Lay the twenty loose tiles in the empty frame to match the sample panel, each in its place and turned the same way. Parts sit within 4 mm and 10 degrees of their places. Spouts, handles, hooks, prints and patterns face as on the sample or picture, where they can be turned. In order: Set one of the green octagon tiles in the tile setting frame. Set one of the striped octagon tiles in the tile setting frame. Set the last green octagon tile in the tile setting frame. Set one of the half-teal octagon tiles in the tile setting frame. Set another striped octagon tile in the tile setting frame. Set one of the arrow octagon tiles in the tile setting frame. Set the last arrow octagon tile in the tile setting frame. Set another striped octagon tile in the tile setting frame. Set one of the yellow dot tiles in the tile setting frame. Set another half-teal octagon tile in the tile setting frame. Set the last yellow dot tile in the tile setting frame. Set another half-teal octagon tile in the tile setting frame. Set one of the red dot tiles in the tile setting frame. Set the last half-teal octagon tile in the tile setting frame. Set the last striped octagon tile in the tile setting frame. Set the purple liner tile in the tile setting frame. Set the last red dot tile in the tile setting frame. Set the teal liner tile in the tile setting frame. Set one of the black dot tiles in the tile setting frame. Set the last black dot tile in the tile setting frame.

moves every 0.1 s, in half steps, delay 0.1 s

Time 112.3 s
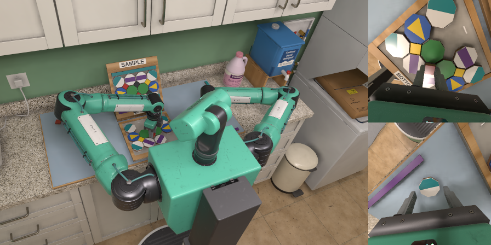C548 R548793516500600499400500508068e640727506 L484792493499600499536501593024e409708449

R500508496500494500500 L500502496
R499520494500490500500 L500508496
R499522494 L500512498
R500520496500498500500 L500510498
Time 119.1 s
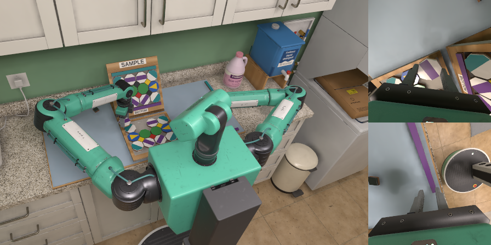C548 R556790500500600499533499405028e648723500 L455788507499600499524501597055e398707439

R528520501500484498500 L578512513500518498500
R512516499500490498500 L559518509500514500500
R502508498 L535518506502510500500
L516514502502508500500
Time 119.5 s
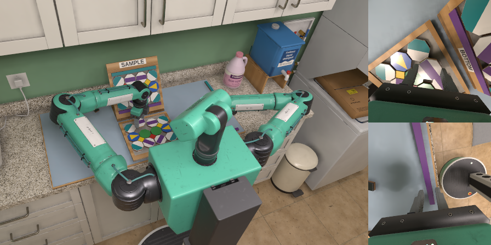C548 R561793501500600499541499409028e652724497 L468791510499600499534501594055e405709446

L504508498
hold
R500498498 L500498498
hold
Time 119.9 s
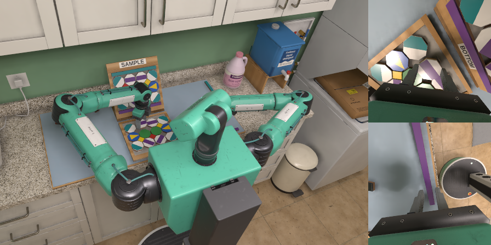C548 R561793500501600499540499409028e652724497 L469793510499600499536501593055e406710448

hold
hold
R498498496 L498498496
R496498497 L496498497
hold
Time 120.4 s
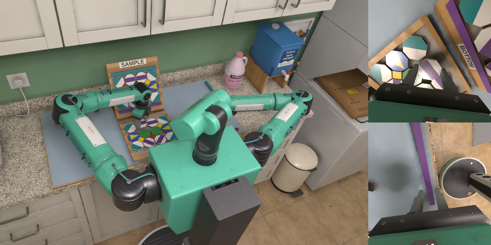C548 R560793500501600499540499409028e652724497 L469793510499600499536501593055e406710448

hold
hold
R500508498 L500504496
R498518498 L500512496
R498522498 L500516498
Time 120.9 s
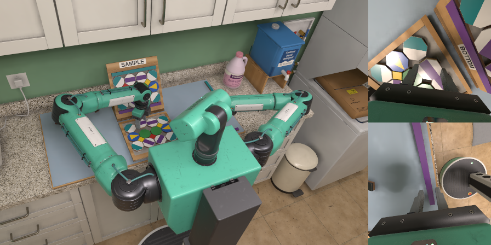C548 R560794500501600499540499409028e652725498 L469793510499600499536501593055e406711448

R498520498 L498514498
R500516496 L498510498e504500503
R500510496502500500480 L500506496500500500510e504498503
L500502496500500500507e502502502
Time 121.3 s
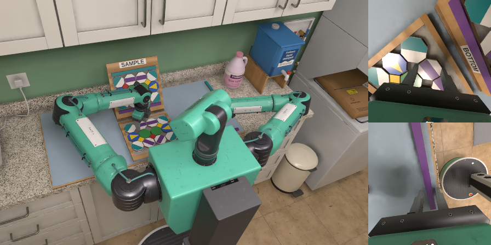C548 R560799501501600499540499408028e651727498 L469797510499600499536501593056e407712448

Le500504500
R498498498
R498496498 L498494498
R500480498 L498478498
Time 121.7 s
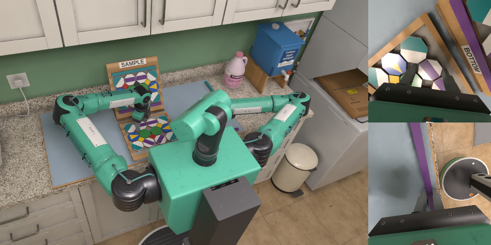C548 R560800501501600499540499408015e651727498 L469797510499600499536501593062e406712448

R496460497e498478504 L489462495500498500500
R476444489e480476519 L461456491500494500500
R449436478 L424462485500490500475
R420452467 L395474484500488500500
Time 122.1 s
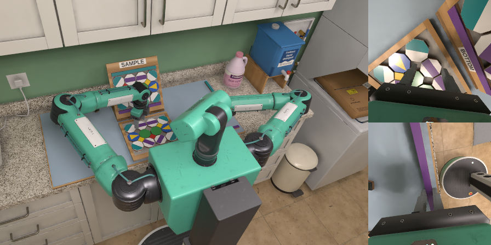C548 R558792500500600500540500408015e650724499 L465791510499600499534501594062e404709445

R398474460 L383492484500486498500
R388488457e373498570 L380496488500486500500e453502443
R390496457e368500558 L380498488500488500500e459498444
R392498457e367504548 L382496490500488500500
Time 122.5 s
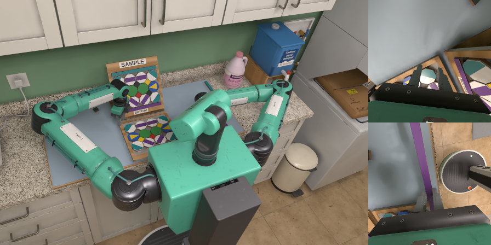C548 R535786491501600500540499408015e620722516 L438787507500600499524501597037e390707429

R390498455e361504537 L382498492500486502500
R390498455 L381498496500486502500
R390498457 L379498498500486500500
R392498457 L379498502500486500500e485514476
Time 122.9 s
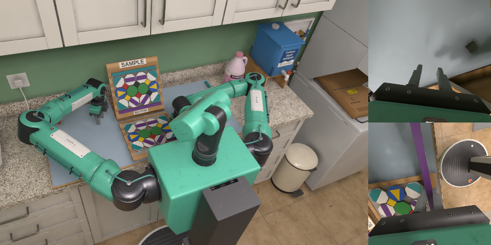C548 R514786483501600500540499408015e597723522 L415787506500600499515501599037e385709421

R394498458 L382498504500486502500e493508489
R407504463 L386498508500488502500e498512498
R420512467 L388498509500488502500e503512506
R439518475 L397502510500488502500
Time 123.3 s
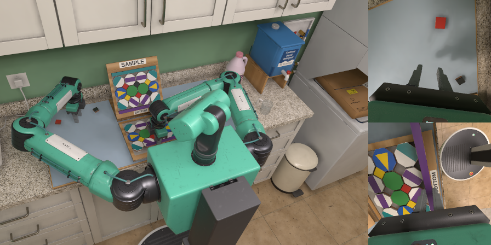C548 R488787474502600500540500409015e565725520 L385788507501600499504501600037e382712417

R457522481 L411506511500490502500
R477522491 L432514508500492502500
R492516497 L453518508500492502500
R502508498 L472518505
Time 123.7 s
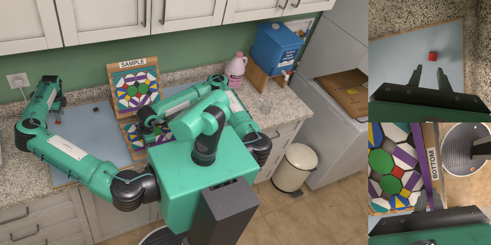C548 R480791471501600500540500408015e558728518 L368790509500600499497501600037e383715419

L488516501502498500500
hold
hold
L504498500500500502500
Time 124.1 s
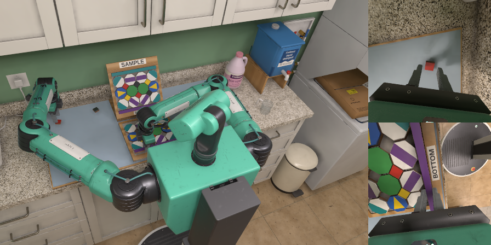C548 R479792471501600500540500409015e558729518 L363794510501600499495501600037e384718421

R502498500
hold
hold
R504498500 L506496497
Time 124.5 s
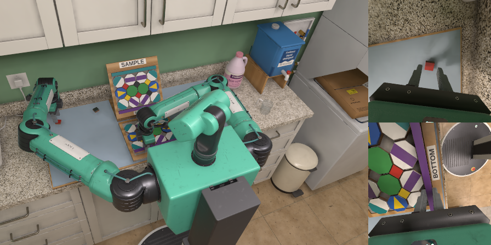C548 R479792471501600500540500409015e558728518 L363794510500600499495501600037e384718421

R506498499 L508496499
hold
R504498500
hold
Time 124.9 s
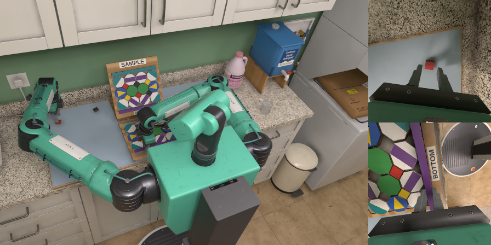C548 R480792471501600500540500408015e558728518 L364794510500600499495501600037e384718421

hold
R502504498 L504506498
R502512498 L504516498
R502516500 L502520500
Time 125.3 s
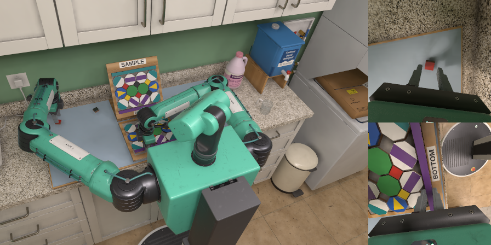C548 R480794471501600500540500409015e558729518 L364796510500600499495501600037e384719421

R502514500 L502516500
R502510500 L504512500
R504506498500500500510 L504508498500500500478e508504513
R504502498500500500504 L502504498
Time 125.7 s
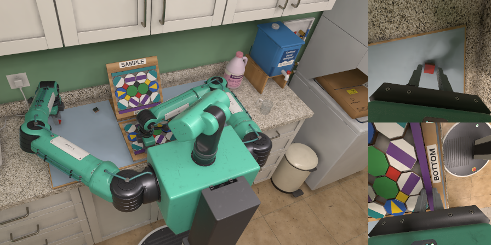C548 R480797471501600500540500409015e558731518 L364799510500600499495501600033e384720422

hold
L504498498
hold
hold
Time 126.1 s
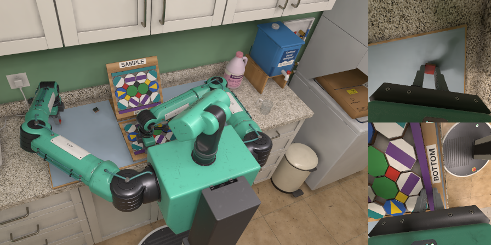C548 R480797471501600500540500409019e558731518 L364799510500600499495501600024e384720422

R502496500 L504494498
R504480502500502500500 L504480498
R509462507500506500500 L510460499500502500500
R526456531500514502500 L536448496500506500500
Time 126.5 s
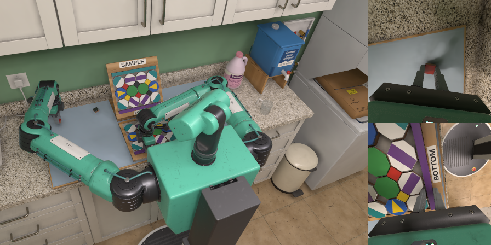C548 R480793472501600500538499408019e559729518 L365796510500600499495501600024e384718421

R543460559500522502509 L566446492500510500500
R560474583500530500500 L596460491500512500500e497468488
R566488595500532500500 L614478490500512500500
R568496599500534500500 L619490488500514500500
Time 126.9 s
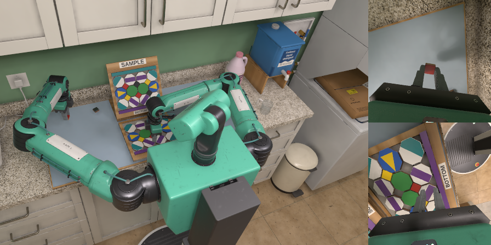C548 R491787488500600500519500402019e578725522 L383788509500600499503501600024e382711418

R568498599500534500500 L619496486500514500500
R568498599500532500500 L617498486500514498500e510490519
R568498599500532500500 L619498488498514498500
R568498599502534498500e571494491 L621498487500512500500
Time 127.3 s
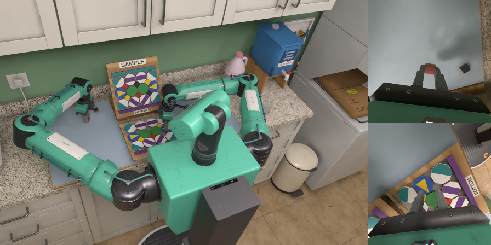C548 R506787510500600499494499400028e598725521 L409787506500600499514501599024e384709420

R568498597502534498500e567490490 L619498488500512500500
R568498597500532500500 L619498488500514498500
R568500597500532500500 L617498486500514498500
R566498599502534500500 L617496488500514500500e534490548
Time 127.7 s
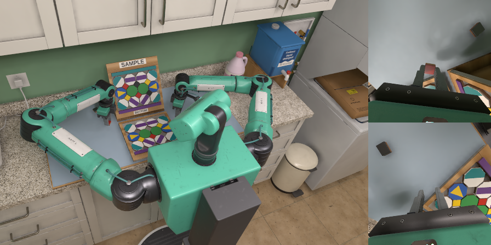C548 R521787532500600499469499405028e612724519 L435787503500600499524501597024e388708427

R566500597502534500500 L613500486500512500500
R566498597502532500500 L603502488500512500500
R566498597500532500500 L589506489500510498500
R566498597500534500500 L571512491500508498500
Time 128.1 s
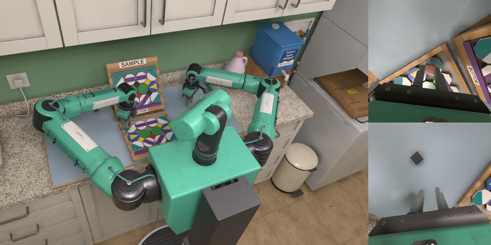C548 R533787551500600499449499414028e619724517 L455788502499600499532501595024e394706435

R566498597502534500500e508498497 L553516492500506498500
R564496597502532500500e498496500 L532514494500504500500
R564496597502532500500e487500506 L516512496500504500500
R564498595502534498500e477500509 L506508497
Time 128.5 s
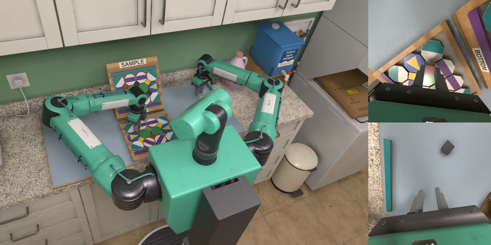C548 R550787575500600499427499432028e621724516 L465791501499600499536501593024e400708442

R562498593502532498500
R555500586502528500500
R549508573502526500500
R539514556502522500500
